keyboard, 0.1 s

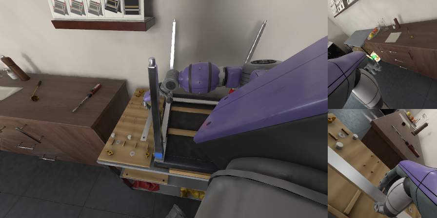R -64 435 444, 4 98 18, -99 1 13, 20, tips 15 29 124, 24 64 125, 6 64 125, -10 42 56. L -518 -58 -178, 0 100 0, 77 0 -64, 96, tips 15 12 123, 21 -106 124, 4 -106 125, -13 -107 122. Base. Head -50 45. Camera 522, 0 71 71, 100 0 0

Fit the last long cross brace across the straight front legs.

R> a1 r11 s5 q4 j1 x14
